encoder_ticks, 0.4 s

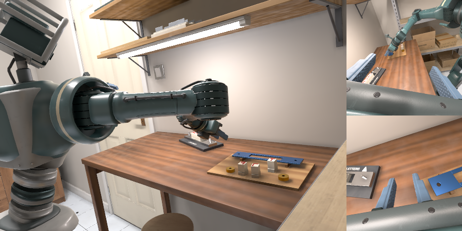R joints 84 77 -100 119 -153 62 84, 518 -401 988, 73 -29 -62, -36 -93 1, 34. L joints 54 32 -20 93 -56 89 -72, 445 104 1213, -23 -95 -20, -85 29 -43, 110. Torso joints 427. Base. Camera -405 -747 1266, 85 51 -17, 49 -86 -15
2999,2920,913,3397,311,2752,3007,34,2662,2411,1819,3101,1412,3060,1224,110,427,0,0,2048

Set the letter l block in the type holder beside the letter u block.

3029,2927,877,3432,343,3084,3273,34,2663,2411,1819,3101,1412,3060,1225,110,427,0,0,2048
